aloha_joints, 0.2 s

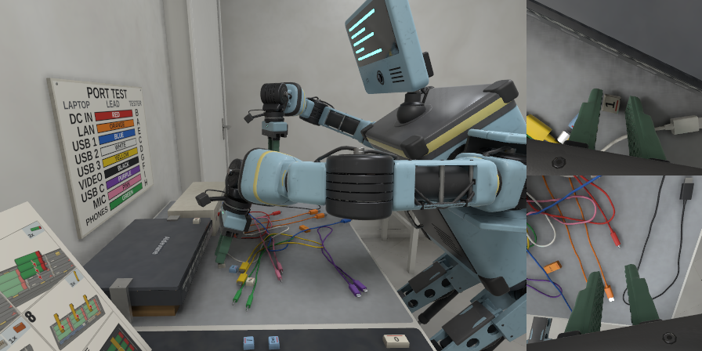R joints 146 38 -90 98 -71 100 -139, 510 -181 207, 3 2 -100, 35 -94 0, 23. L joints 131 26 -102 85 78 -75 73, 650 151 32, 34 8 -94, 21 -98 -1, 25. Torso joints 303. Base. Camera 524 805 398, 2 -97 -25, -100 -2 -3
[2.284, 0.461, -1.787, 1.482, 1.353, -1.316, 1.280, 0.23, 2.554, 0.669, -1.564, 1.717, -1.244, 1.741, -2.419, 0.21, 0.303, 0.000, 0.000, 0.000]

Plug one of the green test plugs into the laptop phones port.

[2.302, 0.463, -1.771, 1.481, 1.370, -1.341, 1.269, 0.22, 2.554, 0.669, -1.565, 1.717, -1.244, 1.741, -2.419, 0.21, 0.303, 0.000, 0.000, 0.000]
